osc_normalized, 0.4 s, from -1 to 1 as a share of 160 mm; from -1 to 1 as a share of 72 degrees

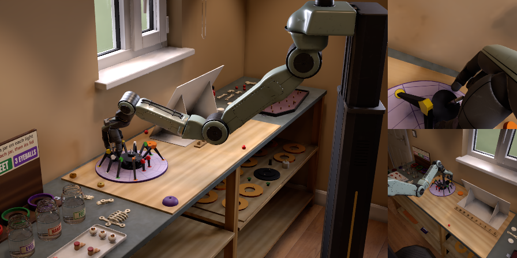R 795 -151 60, -3 1 -100, 68 -73 -3, 39, tips 19 16 149, 19 95 150, 8 54 76, -13 52 67. Base. Camera 281 1857 979, 9 -92 -37, -100 -10 1

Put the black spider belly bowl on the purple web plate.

[-0.139, -0.133, 0.249, 0.007, -0.011, 0.039, 0.12, 0.001, -0.045, -0.005, 0.000, 0.046, 0.000, 0.000, -0.012, 0.060, 0.000, -0.021, 0.056, 0.000, 0.000, 0.000]
